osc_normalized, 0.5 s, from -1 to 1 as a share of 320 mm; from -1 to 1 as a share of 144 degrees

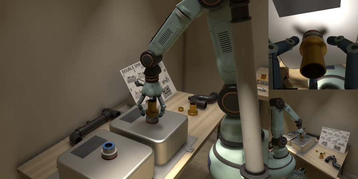R 305 -33 174, 0 0 -100, -78 -63 0, 68, tips 0 -43 147, 37 21 146, -36 21 146. Base. Camera -51 947 725, 38 -84 -39, -92 -39 -5

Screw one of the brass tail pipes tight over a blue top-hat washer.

[-0.001, -0.006, 0.000, -0.001, 0.000, 0.408, 0.04, 0.000, 0.000, 0.000, -0.003, -0.002, 0.003, 0.000, 0.000, 0.000, 0.000, 0.000, 0.000]
